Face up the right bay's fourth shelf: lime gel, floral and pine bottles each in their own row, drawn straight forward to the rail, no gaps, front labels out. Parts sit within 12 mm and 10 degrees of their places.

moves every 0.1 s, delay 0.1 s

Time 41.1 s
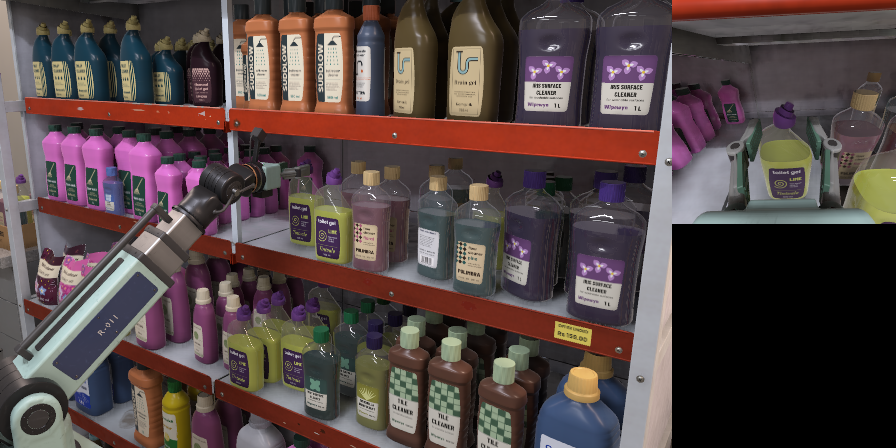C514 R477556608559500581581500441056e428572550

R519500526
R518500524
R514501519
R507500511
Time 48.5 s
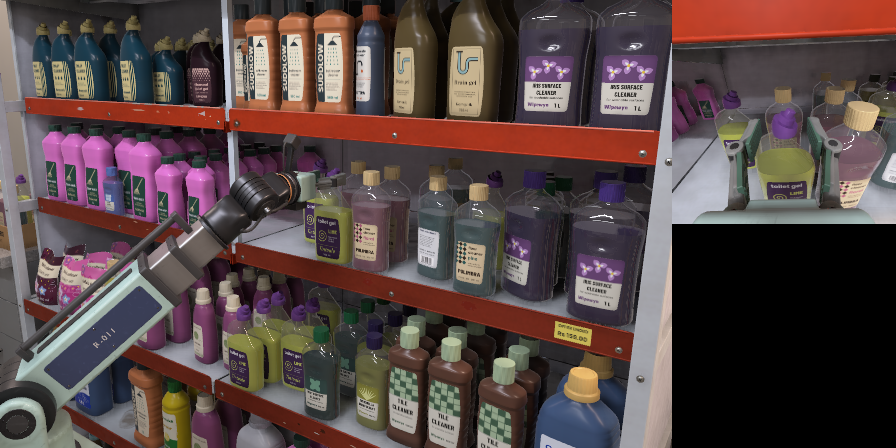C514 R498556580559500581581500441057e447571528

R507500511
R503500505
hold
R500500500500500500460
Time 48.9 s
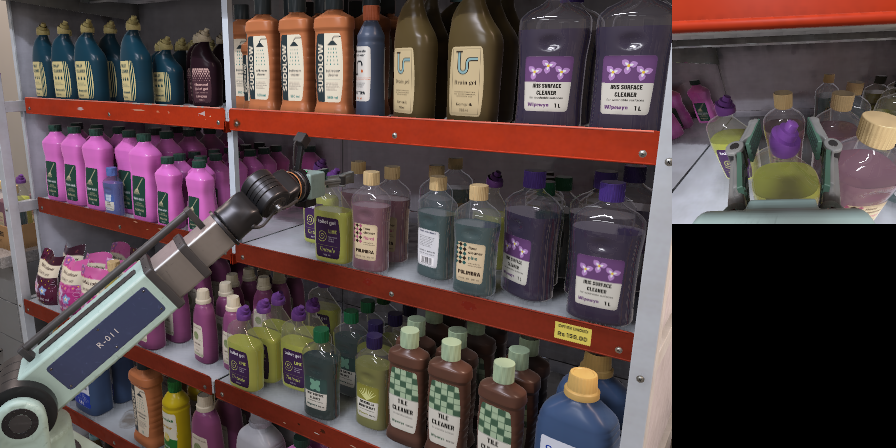C514 R501556583559500581581500441058e448571530

R500500500500500500460
R500500500500500500460
hold
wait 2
R500500500500500500460
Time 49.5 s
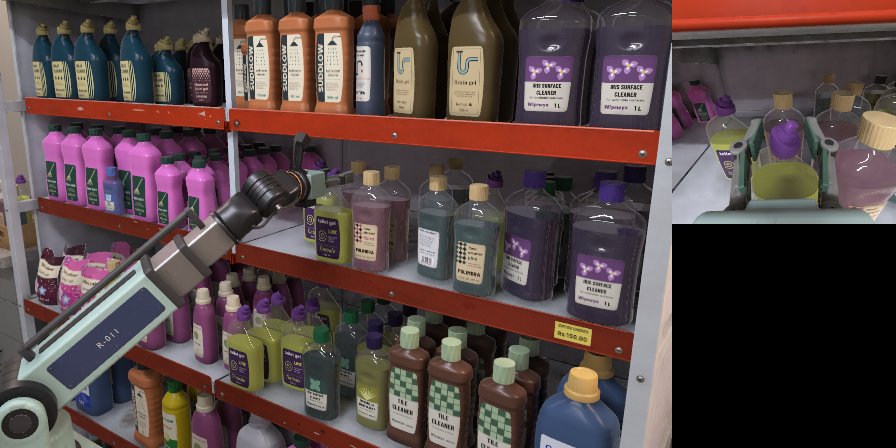C514 R501556583559500581581500441034e448571530

R500500500500500500466
R500499500
R500492500
R500486500
R500486499
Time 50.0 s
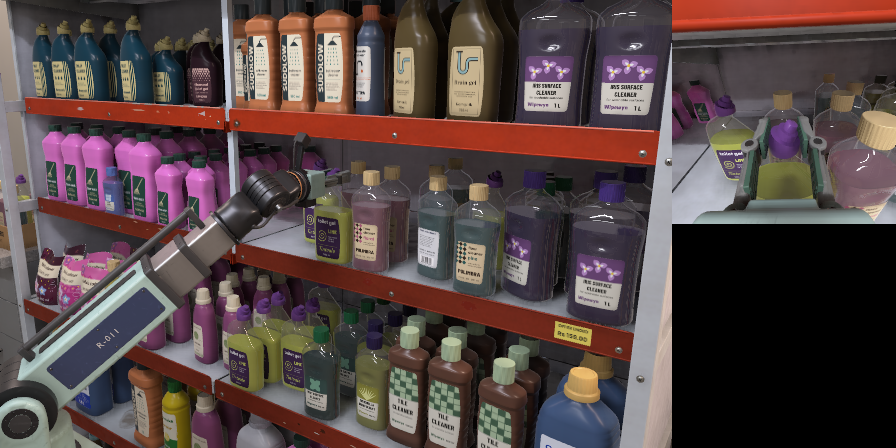C514 R501555583559500581581500441033e449569530

R500491499
R500496500
hold
hold
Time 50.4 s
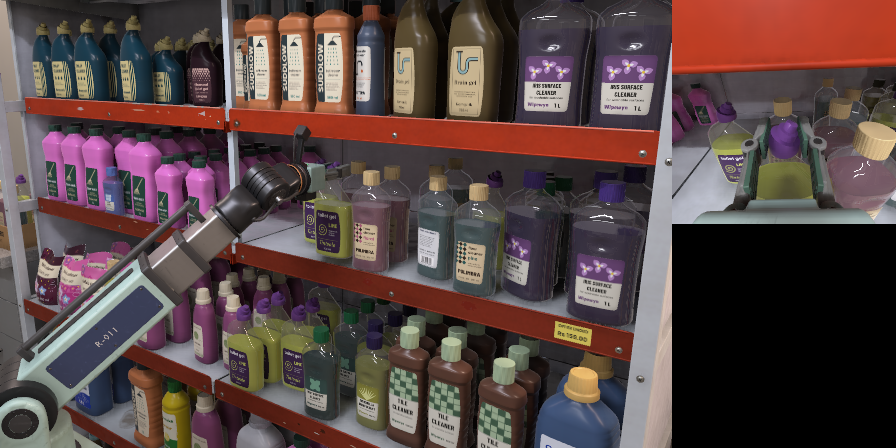C514 R501552583559500581581500441033e449568530

hold
R495499504
R489499510
R478499521
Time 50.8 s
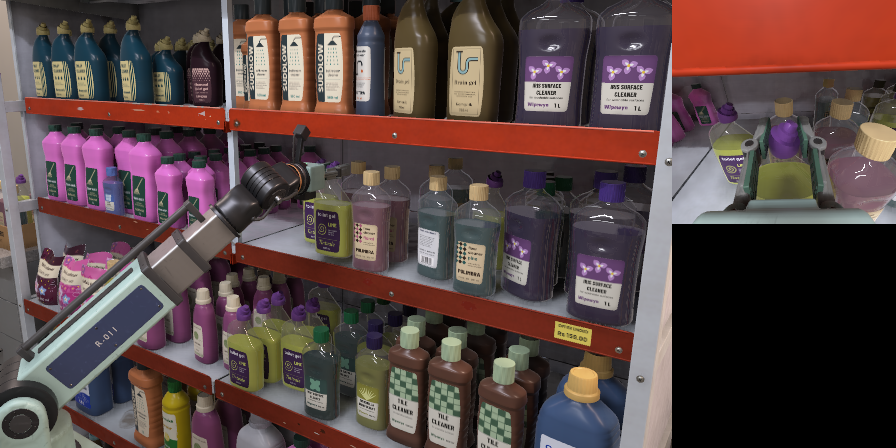C514 R499552585559500581581500441033e448568531

R469499530
R465499539
R466499543
R474498541500500500500
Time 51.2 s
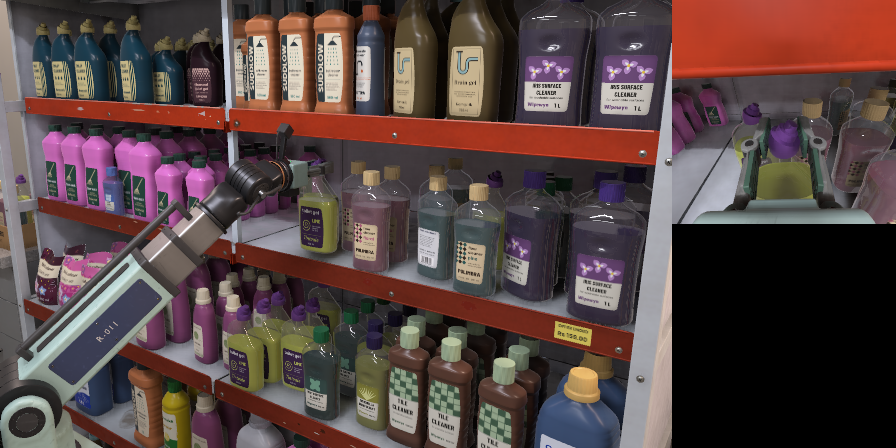C514 R489552597559500580580500441033e438568541

R481499535
R489501525
R494505517500500500500
R497508509
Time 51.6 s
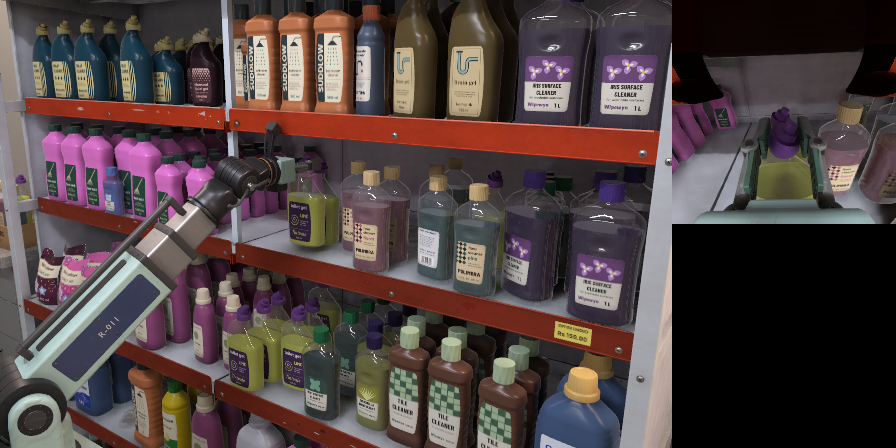C514 R484553607560500580580500440033e434569550

R499511503
hold
R500504500
hold
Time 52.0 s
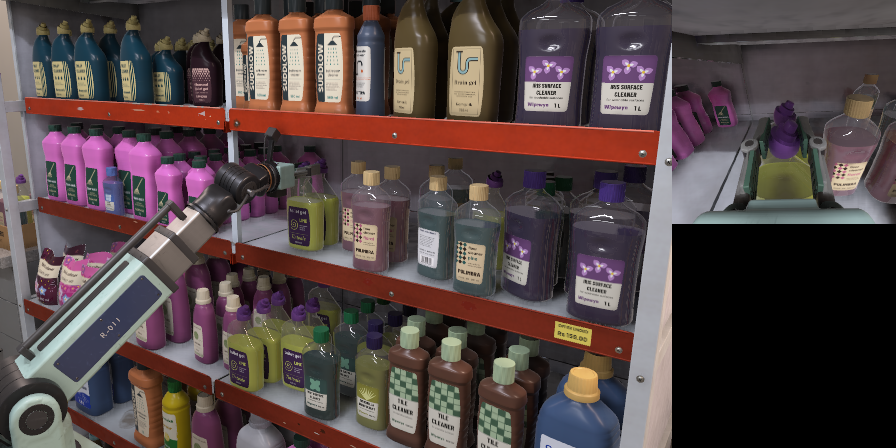C514 R483556608560500580580500440033e434571550

hold
R500501500500500500523
hold
hold
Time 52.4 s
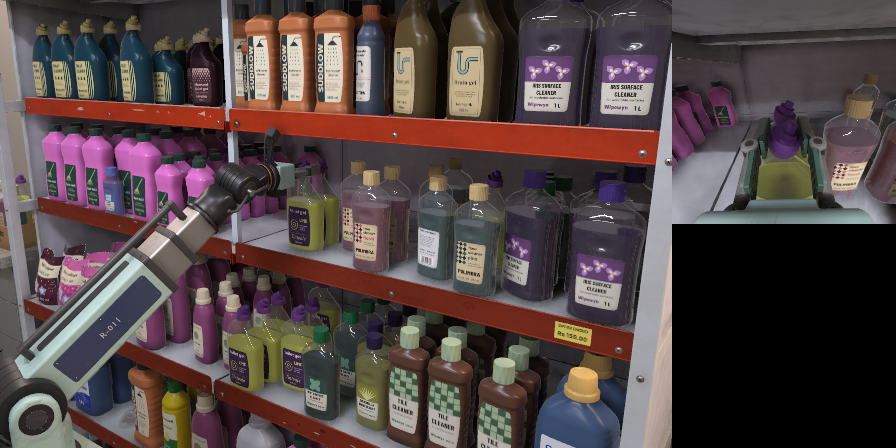C514 R484556608560500580580500440045e434571550

R500500500
hold
hold
hold
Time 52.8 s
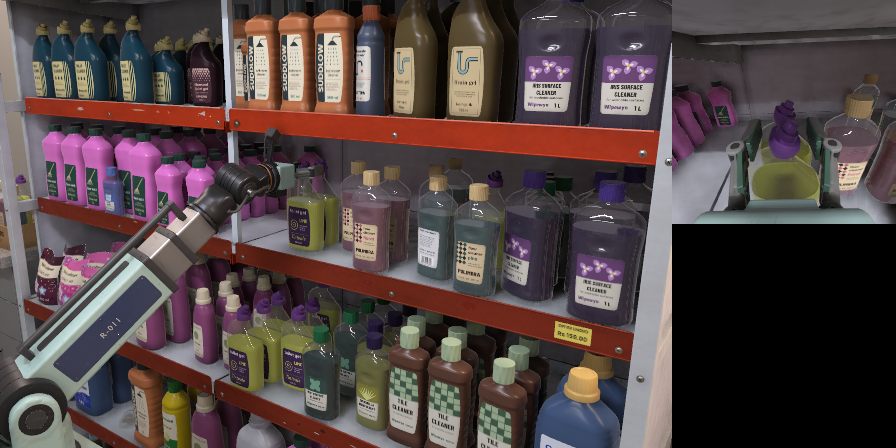C514 R483556608560500580580500440056e434571550

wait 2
R500499500
R498499497
R494499491
R488500479
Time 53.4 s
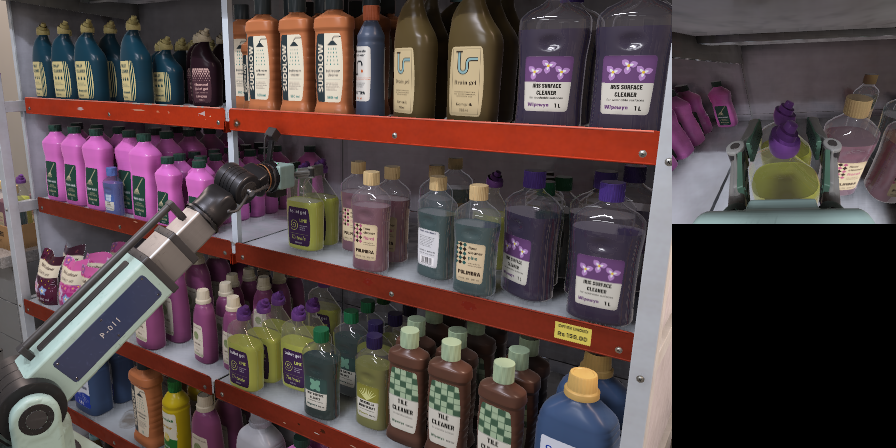C514 R483556607560500580580500440057e433571549

R483499465500499500500
R487499453
R497498445500499500500
R514498442
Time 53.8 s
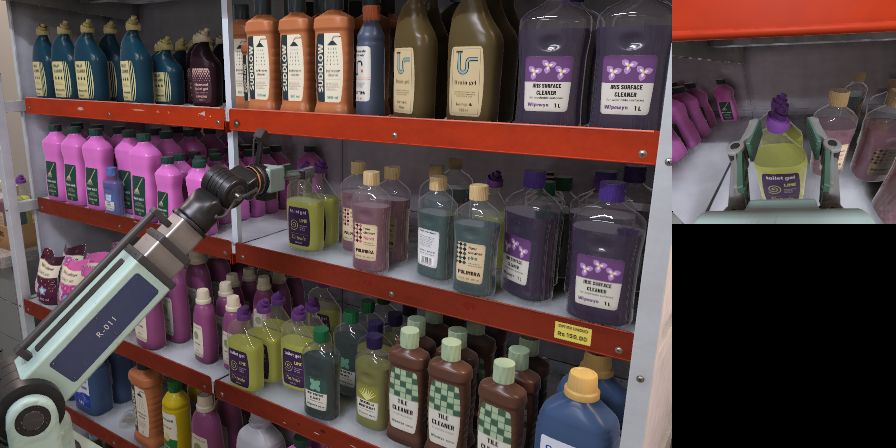C514 R479556593559500581581500441057e429572537

R532498439
R547498439
R558498442
R560497448
